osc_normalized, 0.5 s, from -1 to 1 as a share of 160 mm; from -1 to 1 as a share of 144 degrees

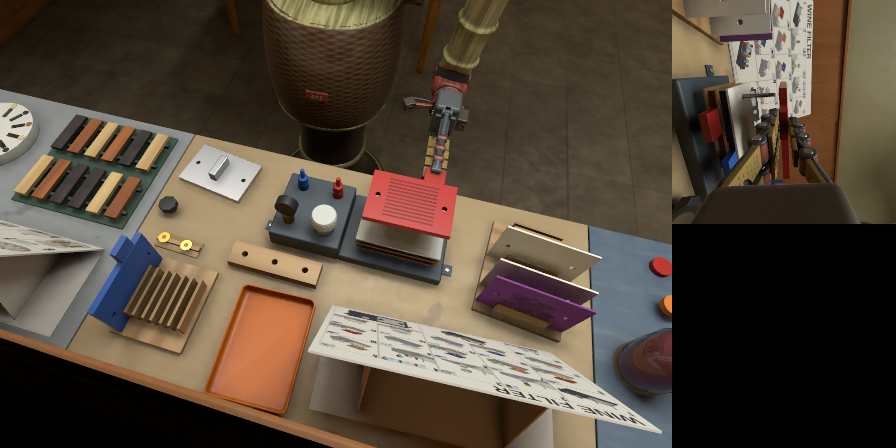R 458 313 152, 100 -2 0, 0 0 100, 11. Base. Camera 983 227 785, -49 -10 -87, -23 97 2

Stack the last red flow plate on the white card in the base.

[-0.001, -0.003, -0.063, 0.000, 0.000, 0.000, 1.00, 0.000, 0.000, 0.000]
